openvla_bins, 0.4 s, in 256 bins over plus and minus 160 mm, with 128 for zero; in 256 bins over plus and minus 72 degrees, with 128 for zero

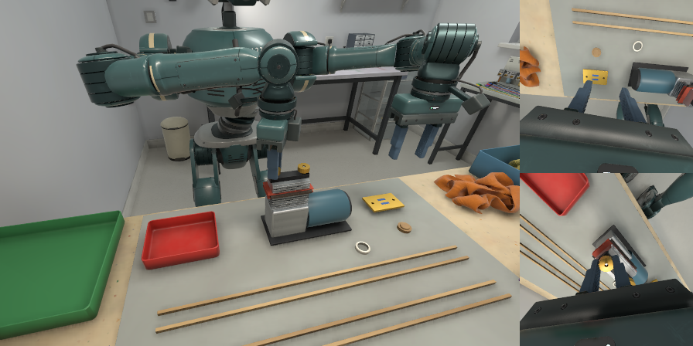R 31 -8 520, 1 82 57, 26 -55 79, 23. L 319 -45 536, 0 83 56, -100 6 -8, 50. Base. Camera 1279, 0 -83 -56

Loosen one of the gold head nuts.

128 128 127 128 153 146 77 128 128 128 128 128 128 117 128 128 128
